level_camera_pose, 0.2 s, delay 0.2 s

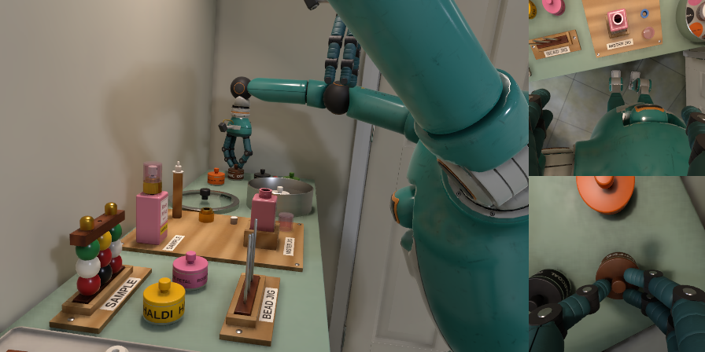R -70 239 1198, 0 100 -1, -78 0 62, 12, tips 0 -15 146, 12 15 146, -12 13 147. L 131 -28 637, 0 100 0, 35 0 93, 126, tips 0 75 145, 12 -74 147, -12 -74 147. Base. Camera 1154, 2 22 97, 100 -8 0
R483560549500600499422500562012t500500500i500500500m500500500 L533493409500600500535500593126t500500500i500500500m500500500 B500500500

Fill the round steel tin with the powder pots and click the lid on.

R483561549500600499422500562000t500504500i500494500m500496500
